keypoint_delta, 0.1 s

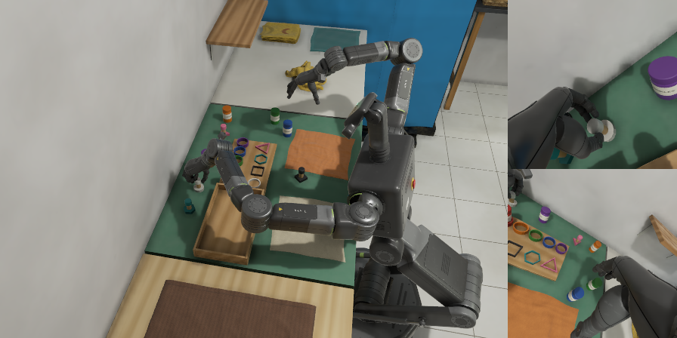R 186 1078 1467, 0 100 0, -92 0 39, 96, tips 15 -12 123, 21 106 124, 4 106 125, -13 107 122, -28 104 102. L -229 1275 1212, 0 100 0, 98 0 -21, 25, tips 16 -28 123, 24 -68 125, 6 -68 124, -10 -40 65, -21 -39 59. Base. Camera 1327, -1 71 71, 100 1 0

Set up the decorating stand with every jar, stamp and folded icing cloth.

R500500500500500500500500500 L500500500496500501504500499t499500501i500503500m500503500r500500501l501501501
